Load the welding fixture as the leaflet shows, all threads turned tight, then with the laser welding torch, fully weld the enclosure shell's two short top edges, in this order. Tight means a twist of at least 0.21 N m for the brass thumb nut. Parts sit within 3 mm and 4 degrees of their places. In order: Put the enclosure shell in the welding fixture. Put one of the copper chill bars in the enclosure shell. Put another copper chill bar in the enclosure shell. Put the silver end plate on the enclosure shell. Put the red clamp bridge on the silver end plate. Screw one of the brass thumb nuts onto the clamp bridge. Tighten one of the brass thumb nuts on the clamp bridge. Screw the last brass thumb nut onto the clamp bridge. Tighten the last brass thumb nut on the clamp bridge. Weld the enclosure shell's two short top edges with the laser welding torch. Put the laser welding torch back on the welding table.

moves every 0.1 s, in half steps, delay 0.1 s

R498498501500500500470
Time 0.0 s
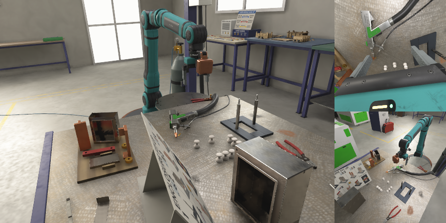C524 R535580529500600500596500528110

R485498497500506500500
R464498488500516500500
R429498475500534500500
R395498462500550500500
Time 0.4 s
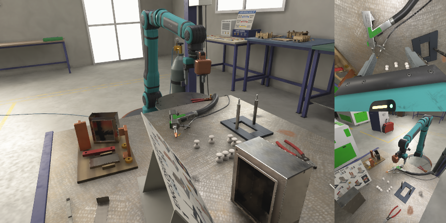C524 R533580528500600500597500523080

R366498451500564500500
R348500445500572500500
R341500443500576500500
R337500441498578501500
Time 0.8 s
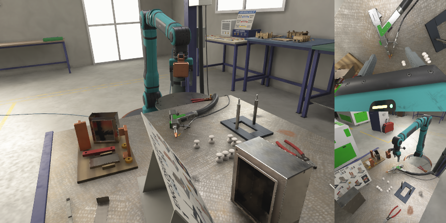C524 R513581520501600501600499491080

R337500441498578501500
R336498442500578503500
R336498442500578503500
R334498441500578503500
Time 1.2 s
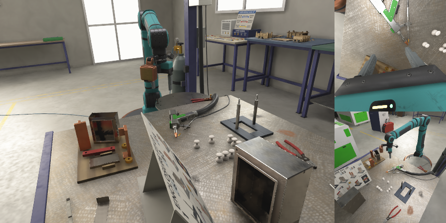C524 R489581511501600500587499451080

R336500439500578503500
R336500439498578501500
R337500441498578501500
R337500441498578501500
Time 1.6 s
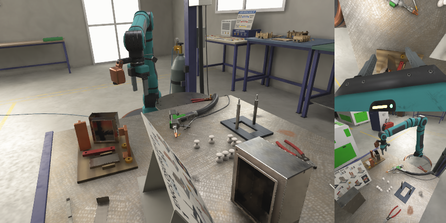C524 R464581502501600500560500420080

R337498441500578503500
R337500441501578502500
R349510447501572502500
R370530453501564502500
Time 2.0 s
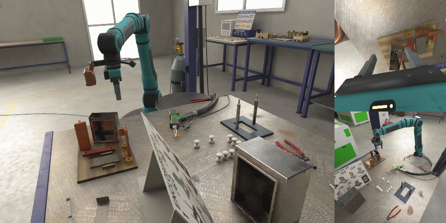C524 R439581492501600500523500403080

R404546467500546503500
R442554480500528503500
R472546491498514501500
R490528498
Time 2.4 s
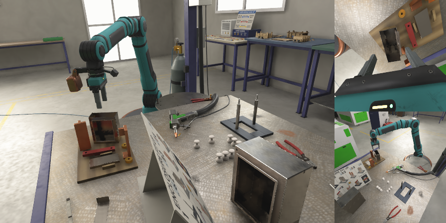C524 R424588487500600500499500400080

hold
hold
hold
hold
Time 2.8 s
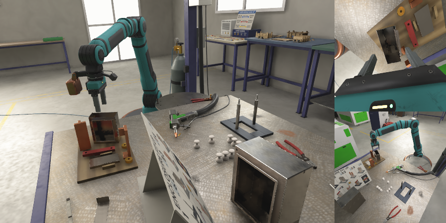C524 R423591487500600500497500400080

hold
hold
R503494503
R504494505
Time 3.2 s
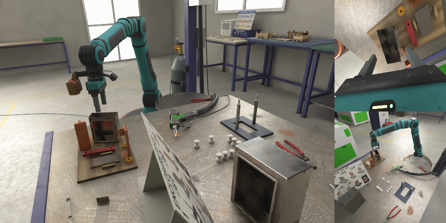C524 R423591487500600500497500400080

hold
hold
hold
R501496502500500500490
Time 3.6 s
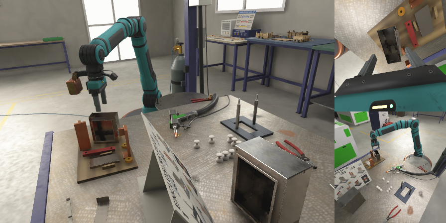C524 R424591487500600500497500400080

R501498502
R501504502
R503508500
R503512500
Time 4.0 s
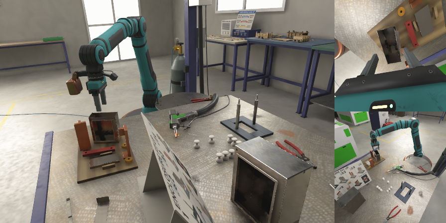C524 R424591487500600500497500400070

R502512499500500503500
R502514499
R501514502
R501514502500500500500
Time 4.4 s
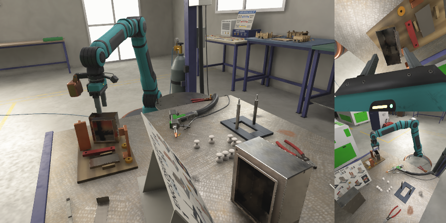C524 R424594486499600500497500400070

R501512502
R501512502
R501514502
R501514504
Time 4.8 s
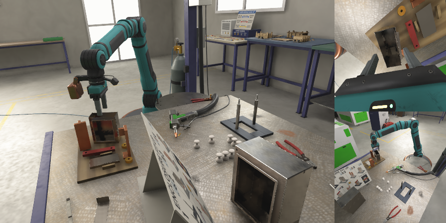C524 R424596486500600500497500400070

R500514503
R500512503
R501512502
R501512502
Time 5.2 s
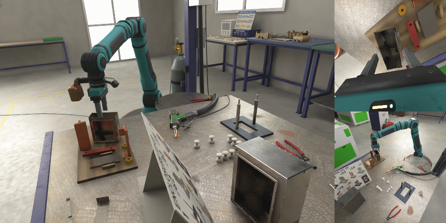C524 R424599486500600500497500400070

R501512502
R501514502
R503512503
R503508503
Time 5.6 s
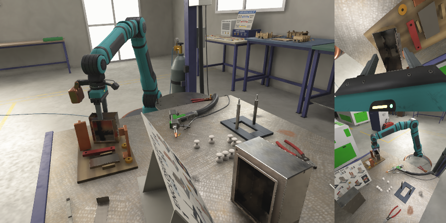C524 R424602486500600500497500400070

hold
hold
R501496502500500500460
R501496502500500500460
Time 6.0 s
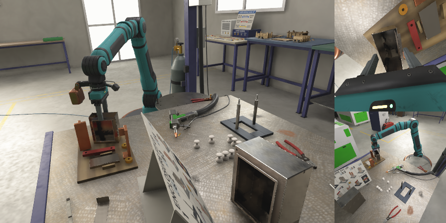C524 R424602486500600500497500400070

R501496502500500500460
R500496503500500500490
R500496503500500500490
R500496503500500500490
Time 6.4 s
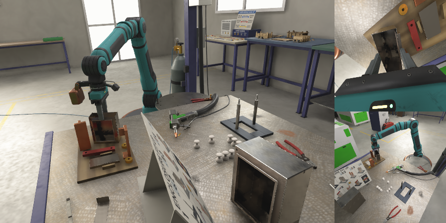C524 R424602486500600500497500400054

hold
hold
hold
hold
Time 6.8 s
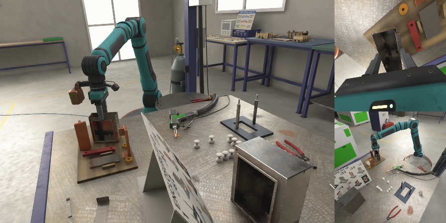C524 R424602486500600500497500400054

R501474502
R504448502
R513406503498496501500
R525376506498492501500
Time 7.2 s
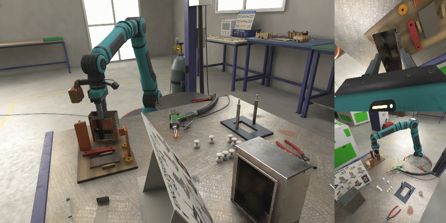C524 R424599486500600501497501400054

R549358507498484501500
R573360511500476500500
R604378514500466500500
R629400517499458498500
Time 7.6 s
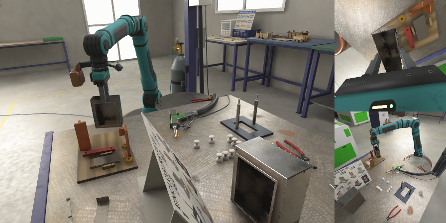C524 R431579487499600501506501400054

R646428519499452498500
R657448520499448498500
R663460521500446500500
R666466521500444500500
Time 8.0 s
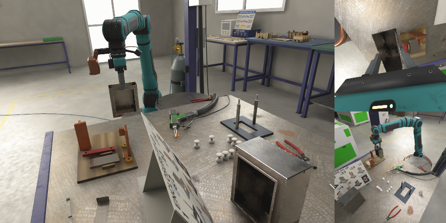C524 R456568490500600500534500406054

R666470521500444500500
R666472521499446498500
R667472522499446498500
R667472522499446498500
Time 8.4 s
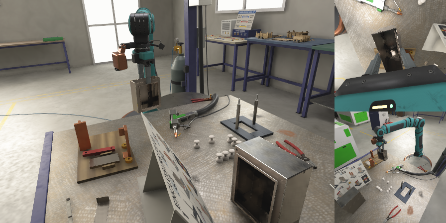C524 R478564492499600500557500418054

R668470521500444500500
R666472521500444500500
R666472521500446500500
R666472521499446498500
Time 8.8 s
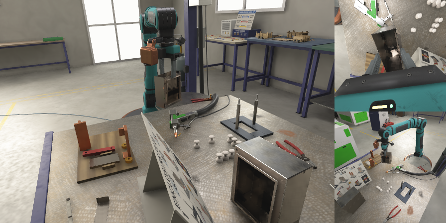C524 R503561495499600500578501438054

R667472522499446498500
R668472521502446499500
R667474520502444499500
R666474518502444499500
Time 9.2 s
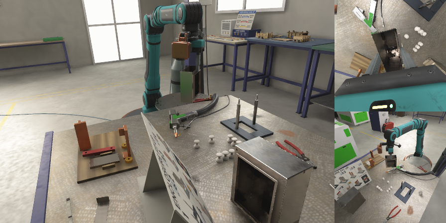C524 R529557498499600500593501462054

R664474519499444498500
R666472521499446498500
R666472521499446498500
R666474521500446500500
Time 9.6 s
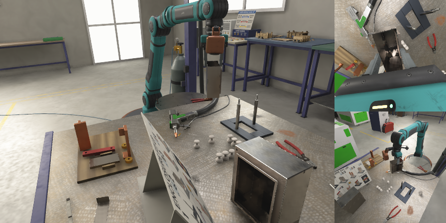C524 R554553501500600500600500491054

R664476519500446500500
R663486521502446499500
R653514518502448499500
R635550517502454499500
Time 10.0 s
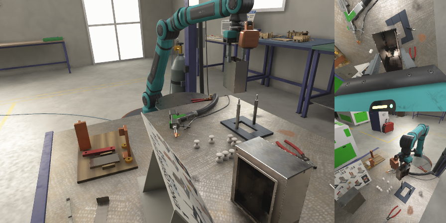C524 R579550504499600500598501520054

R600594512499466498500
R562628507499480498500
R527648504
R510658502
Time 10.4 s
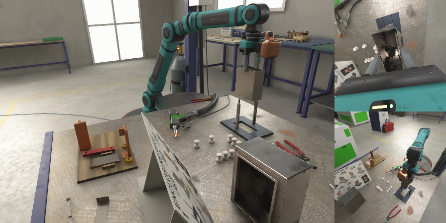C524 R595564505500600499593500537054

R500660503
R497654503
R496630501
R496598501
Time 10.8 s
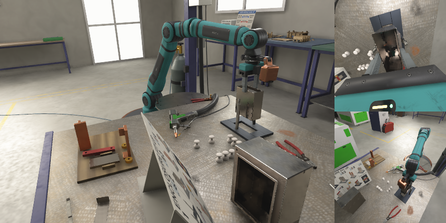C524 R596589505500600499592500538054

R496558501
hold
hold
hold
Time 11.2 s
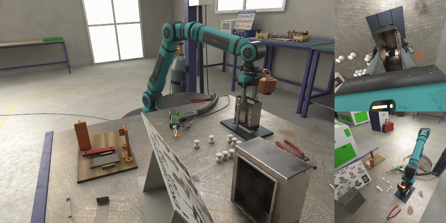C524 R596600505500600500593500538054

hold
hold
hold
hold
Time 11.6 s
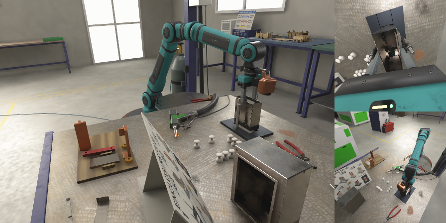C524 R596600505500600500593500538054

R496494501
R494494499
hold
R496494501
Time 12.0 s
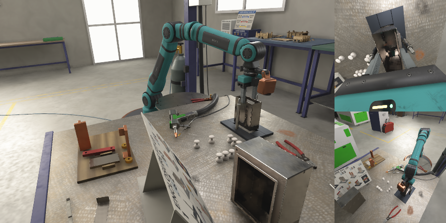C524 R595600505500600500593500538054

hold
hold
R498496501500498500500
R497500503
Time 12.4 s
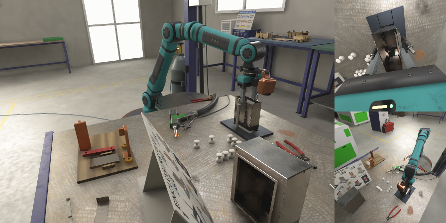C524 R595600505500600500593500538054

R498506504
R498508504
R498508504
R498508504
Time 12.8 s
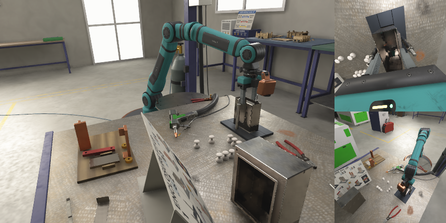C524 R595601506500600500592500539054

R497510503
R498510501
R498510501
R498510501
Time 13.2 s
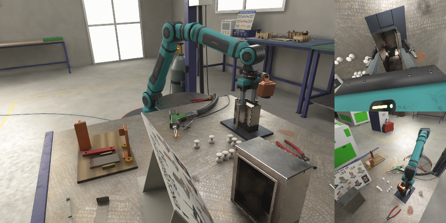C524 R595604506500600500592500539054

R498506501
hold
hold
R498500501502500499510
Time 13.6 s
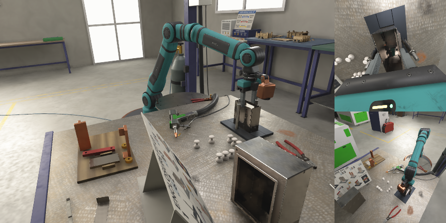C524 R595605506500600500592500539054

hold
hold
hold
hold
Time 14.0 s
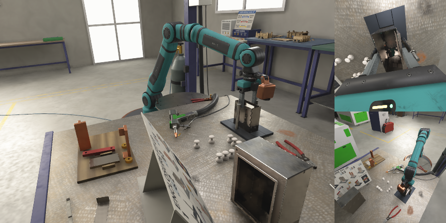C524 R596606506500600500592500539064

R497474503
R496446501
R492402499
R482372497500504500476
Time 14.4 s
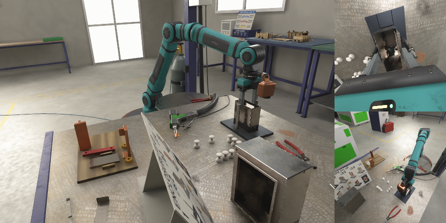C524 R595602506500600500592500539064

R455360485500514500500
R420370474500526500500
R382406459500540500500
R356444449500548500500
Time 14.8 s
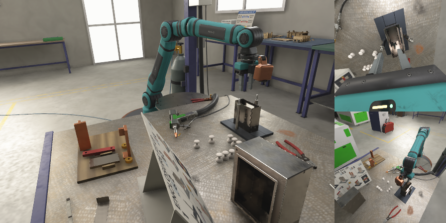C524 R588582503500600500595500531040

R341478443500554500500
R336496442498556501500
R334504441498556501500
R333508442498556501500
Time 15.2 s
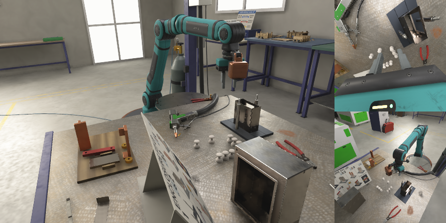C524 R565578495501600500600499504040

R331510440500556500500
R331510440501556502500
R331512440501556502500
R333512439500556503500
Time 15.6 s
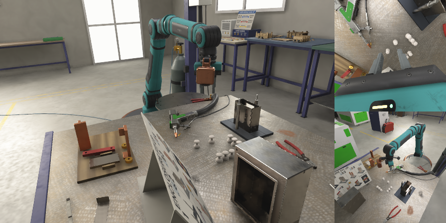C524 R540580485501600500597499474040

R331512440498556501500
R331510440498556501500
R331510440498556501500
R334510441500558503500
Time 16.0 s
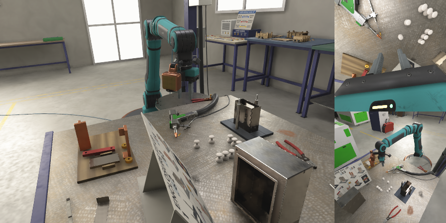C524 R511582475501600500583499444040

R334510441500558503500
R334512441500556503500
R334512441498556501500
R333512439498556501500
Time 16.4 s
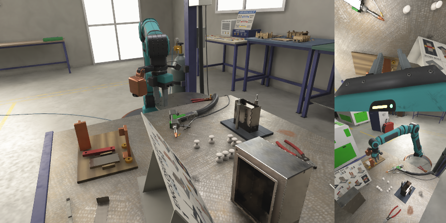C524 R489584467500600500565500424040

R334510441498556501500
R337514441500556500500
R353528449500550500500
R375544457501542502500
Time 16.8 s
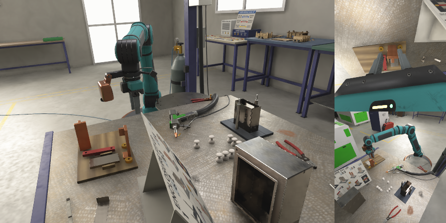C524 R464586457501600500539500408040

R416556472500528503500
R453556484500516503500
R481540495498508501500
R494522499
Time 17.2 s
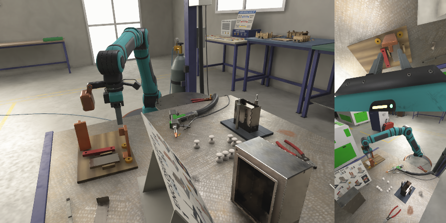C524 R450594453500600500524500403040

hold
hold
R501498502
hold
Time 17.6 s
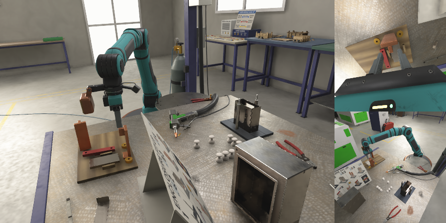C524 R449596452500600500523500403040

hold
hold
R504496502
R505496503
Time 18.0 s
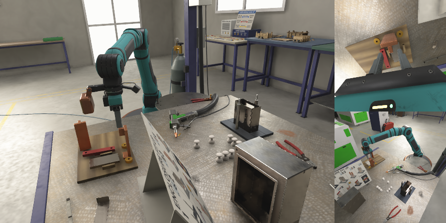C524 R449596452500600500523500403040

hold
hold
hold
hold
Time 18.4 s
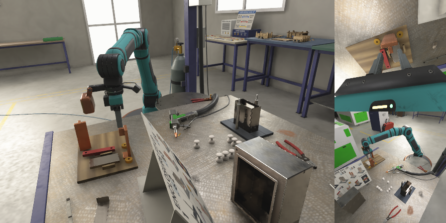C524 R450596453500600500523500403040

R501500502500500500490
R503504500
R503508500
R503510500
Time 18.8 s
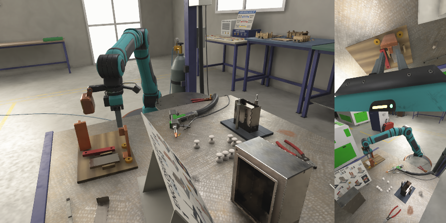C524 R450597452500600500523500403030

R504512502
R504512502
R504514502
R501512502
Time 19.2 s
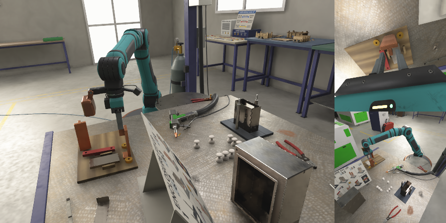C524 R451599452500600500523500403030

R501512502
R501512502
R501514502
R501514502
